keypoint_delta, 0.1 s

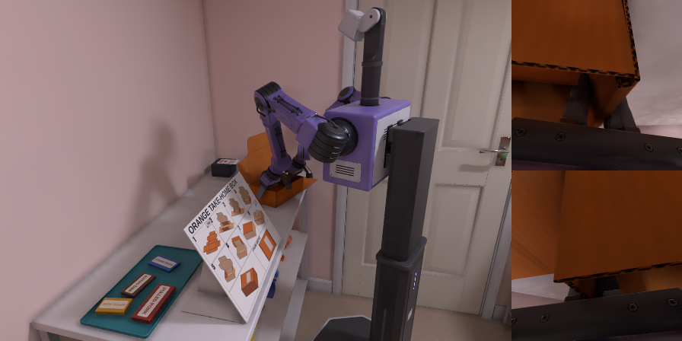R 134 646 1577, -39 87 31, -62 0 -78, 6. L -1 627 1394, -43 86 27, -63 -7 -77, 22. Base. Camera 671, -1 34 94, 100 4 0

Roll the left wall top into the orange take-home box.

R500503500495500496503500506 L500505504497498493488502482 B500500500
